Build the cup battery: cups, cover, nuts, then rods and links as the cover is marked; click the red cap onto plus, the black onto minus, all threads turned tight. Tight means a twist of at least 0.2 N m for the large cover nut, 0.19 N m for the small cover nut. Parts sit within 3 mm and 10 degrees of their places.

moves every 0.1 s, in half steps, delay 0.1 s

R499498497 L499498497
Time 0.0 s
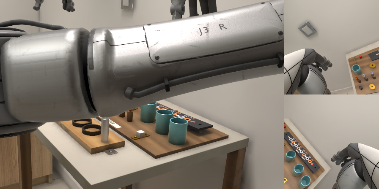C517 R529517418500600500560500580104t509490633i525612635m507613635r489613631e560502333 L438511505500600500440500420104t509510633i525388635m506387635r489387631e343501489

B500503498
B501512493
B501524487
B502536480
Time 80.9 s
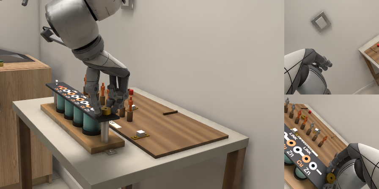C517 R488562422500600498556502583020t516533634i526569635m507569635r489543571e478490317 L413510554500600500419500441104t509510633i525388635m506387635r489387631e314500556

Rt500499500
Ri500499501
Rt501507498i499499499m500496499
R498500499500516500500t501510498i499498499m500494499r500500497e505488513
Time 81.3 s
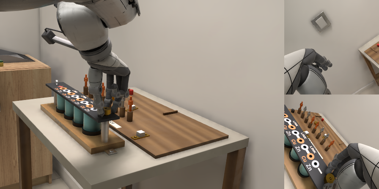C517 R488562422500600500549500587021t515532635i526567636m507570635r489543571e477491316 L413510554500600500419500441104t509510633i525388635m506387635r489387631e314500556

R498500499500546500500t501508498m500496499
R498498499500576500500t500507498r500500497
R497498501500598500500t500508498i500497499m500496499r500500497
R499498502498610499500t500509498i499496499m500495498r500500497e549450624
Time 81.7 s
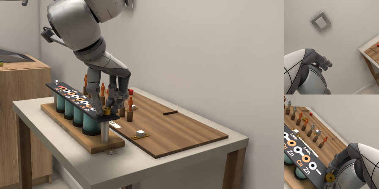C517 R488562422499600500577501564017t516534634i525568635m507568635r489543568e481485325 L413510554500600500419500441104t509510633i525388635m506387635r489387631e314500556

R499498502498614499500t500510498i499495499r500500497
R500498500496614498500t501511497m500495498r500501497e540460648
R500498500496614498500t501513496i499495498m500494498r500501497
R498498499496614498500t501513496r500501497
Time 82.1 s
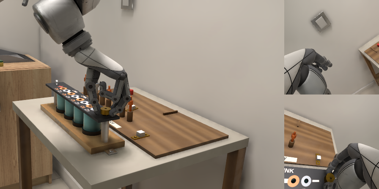C517 R488562422499600501600502490017t516534634i525567635m507567635r489544564e489478352 L413510554500600500419500441104t509510633i525388635m506387635r489387631e314500556

R498498499498614499500t501513496r500501498e518500606
R499498497498614499500t500513497
R499498497498614499500t500512497r500502499e505498569
R499498497498614499500t500513497e502498552
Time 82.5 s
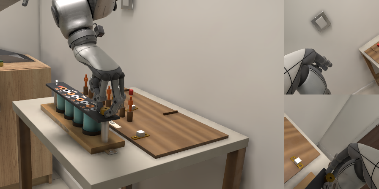C517 R488562422500600501563501422017t516534634i525567635m507567635r489545561e492478369 L413510554500600500419500441104t509510633i525388635m506387635r489387631e314500556

R499498497498614499500t500513496
R499498497499614502500t500513496e511522510
R500498496499612502500t500512496
R500498496500612500500t500512496
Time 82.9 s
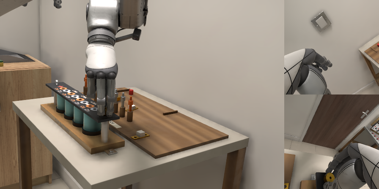C517 R488562423500600500487500401016t516535634i526568635m507567635r489547560e493480371 L413511554500600500419500441104t509510633i525388635m506387635r489387631e314500556

R497498496500612500500t500512496e509522462
R497498496502612501500t500513496i499495499
R497498496502612501500t500513496
R497498496502612501500t500513496
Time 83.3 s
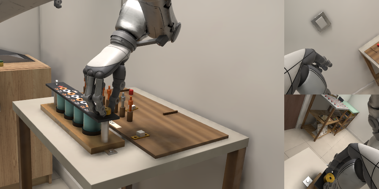C517 R488562423500600499420500440017t516534634i526567635m507567635r489547560e494484361 L413510554500600500419500441104t509510633i525388635m506387635r489387631e314500556

R497498496502612501500t500513496
R497498496503612499500t500513496
R497498496503612499500t500513496
R496498498503612499500t500513496
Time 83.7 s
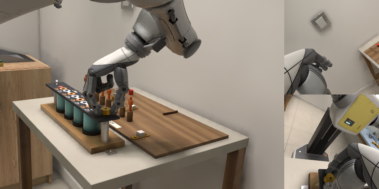C517 R488562422501600499401501515016t516534634i525567635m507567635r489547560e491487343 L413510554500600500419500441104t509510633i525388635m506387635r489387631e314500556

R496498498503612499500t500513496
R496498498503612499500t500513496
R496498498503614499500t500513496
R496498498503608499500t500513497e458516426
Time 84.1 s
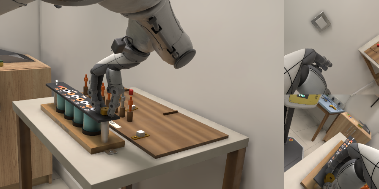C517 R488562422500600498441501581016t516534634i525567635m507567635r489547560e482488324 L413510554500600500419500441104t509510633i525388635m506387635r489387631e314500556

R496496498503596499500t500513497
R498496499503568499500t500513496i500496499
R497496501504534497500t500513496m499494497
Rt500513496
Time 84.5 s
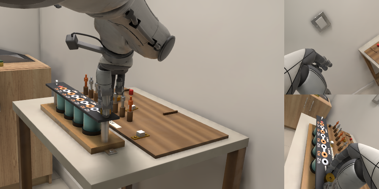C517 R488562422499600499496501600016t516534634i526567635m507567635r489547560e477489316 L413510554500600500419500441104t509510633i525388635m506387635r489387631e314500556

Rt500513496i499496499
Rt500513496m500495498
R497498501500490500500t500507498i499498499m500498499
R497498501500474500500t500499500i500499500m500500501
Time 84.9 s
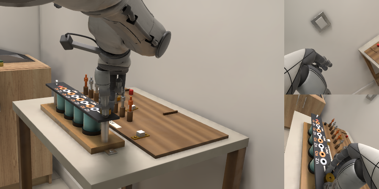C517 R488562422500600500497500600016t516534634i526567635m506566634r489547560e477489316 L413510554500600500419500441104t509510633i525388635m506387635r489387631e314500556

R497498501498446499500i500501500m500501500
R496500500498414499500m500501500
R498500499500394500500t500500499i500501500m500501500
R498500499502386501500t500499500i500502500m500501500
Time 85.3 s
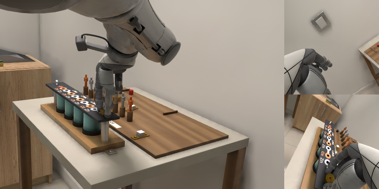C517 R488562422500600499454501589020t515532635i526568635m506568635r489547560e483491323 L413510554500600500419500441104t509510633i525388635m506387635r489387631e314500556

R497498501502384501500t500498500i500503500m500503500e552502594
R497498501500384500500i500502500
R498498499498384499500m500501500r500499503
R498500499498384499500
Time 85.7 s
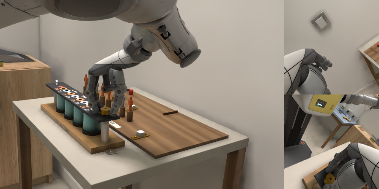C517 R488562422500600501404500528025t515530634i526571635m506571635r489547561e492492342 L413510554500600500419500441104t509510633i525388635m506387635r489387631e314500556

R498500499498384499500r500498504e528494607
R498500499499384497500m500501500r500498505
R498498499497384496500r500499505
R499498497497382496500i499501500m501501500r500499505e507486579
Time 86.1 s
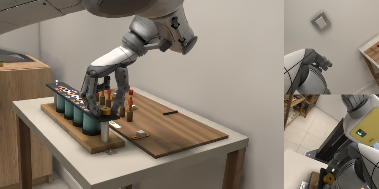C517 R488562423499600502414500450025t515530634i526571635m506571635r489544567e496491360 L413510554500600500419500441104t509510633i525388635m506387635r489387631e314500556

R499498497497384496500
R501498498499384497500r500500502e487458558
R501500498499384497500e474436550
R501496498499384497500e472438531
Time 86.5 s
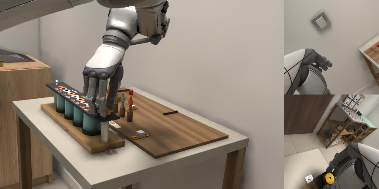C517 R488562423498600501478501403026t515530634i525572635m507571635r489543571e494483371 L413510554500600500419500441104t509510633i525388635m506387635r489387631e314500556

R500496496500384496500
R500498496500384496500
R502498496501384498500e487478467
R501498498501384498500
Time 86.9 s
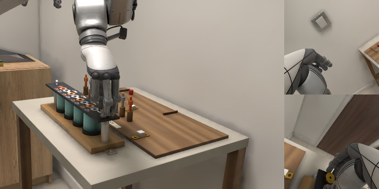C517 R487562422499600500556500417026t515530634i525572635m507571635r489544571e491477368 L413510554500600500419500441104t509510633i525388635m506387635r489387631e314500556

R499496497501384498500
R499498497501384498500
R502498496503386499500
R502498496503386499500
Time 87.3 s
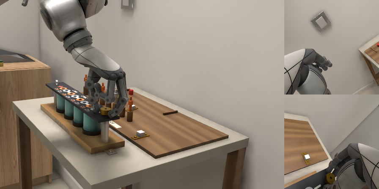C517 R487562423499600499599501484026t515530634i525572635m507571635r489544571e488478349 L413510554500600500419500441104t509510633i525388635m506387635r489387631e314500556

R499498497503384499500
R499498497502384501500
R499498497502390501500t501504500i500497500m500497500
R499498497504402502500t501505500i500495500m500496500e461536415
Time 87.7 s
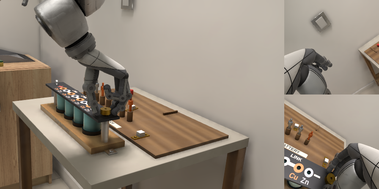C517 R487562422500600498580502560025t515530634i525572635m507571635r489544571e481486323 L413510554500600500419500441104t509510633i525388635m506387635r489387631e314500556

R501496498506430501500t501505500m500496500
R503496499506466501500t501504500i500495500m499500500
Rt500503499i500499499m500499499
Rt501508498i500498499m500497499r500500499
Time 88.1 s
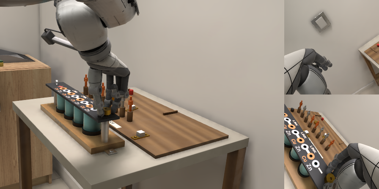C517 R488562422500600499548500587019t516533635i526567636m507569635r489544571e477490316 L413510554500600500419500441104t509510633i525388635m506387635r489387631e314500556

Rt501512496i499496498m500495498r500500497
R498498499500518500500t501510497i499497499m500496499r500500497
R498498499499546502500t501510497i499496499r500500497
R499498502500576500500t501508498i499497499r500500497
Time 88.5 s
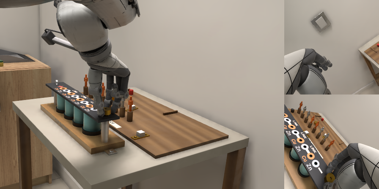C517 R487562422500600500556500583017t516535634i525567635m507569635r489544568e478488318 L413510554500600500419500441104t509510633i525388635m506387635r489387631e314500556

R500498500500598500500t501509497i499496499m500495498r500500497e537456593
R500498500499610497500t501511497i499495499r500501497
R500498500498614499500t501512496m499495498r500501497
R500498500498614499500t501513496r500501497e539464645
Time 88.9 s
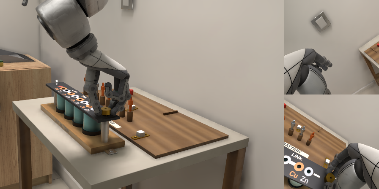C517 R488562422499600501596501529017t516534634i525567635m507568635r489544564e486480339 L413510554500600500419500441104t509510633i525388635m506387635r489387631e314500556

R501498498496614498500t501513496r500501497
R499498497496614498500t501513497
R499498497496614498500t501513497r500501499e520502605
R499498497498614499500t501513497
